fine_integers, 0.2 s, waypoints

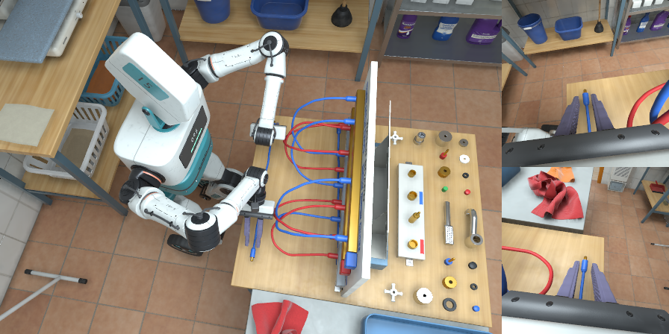R 407 -230 843, 10 -64 -76, -99 -15 0, 28. L 335 247 843, -10 63 -77, 99 16 0, 28. Base. Camera 607 -512 2159, -20 38 -90, 95 31 -8
40670,-22994,84314,19672,-16875,7180,2803,33452,24659,84274,-16554,-19329,-5976,2779,0,0,0

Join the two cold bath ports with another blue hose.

40784,-23584,83314,19658,-16876,7152,2803,33359,25150,83274,-16560,-19326,-5980,2779,17,4,0
